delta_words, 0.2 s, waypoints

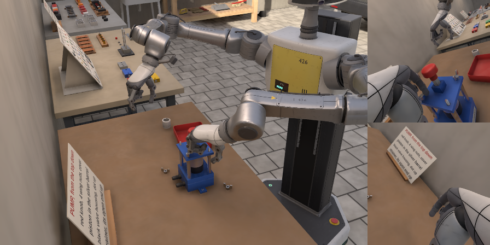R -181 613 1190, 0 100 0, -75 0 -66, 42, tips 12 11 130, 16 91 131, 7 47 80, -11 44 71. L 25 643 903, -16 96 22, 88 24 -41, 39, tips 13 -11 130, 17 -86 131, 7 -47 80, -11 -43 71. Camera 785, -2 51 86, 100 5 0

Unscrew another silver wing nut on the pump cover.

R right 0 close 1t500500500i500500500m500500500r500500499 L left 9 up 1 away 1 tipaway 0 open 3t500500500i499494501m500500499r500500499
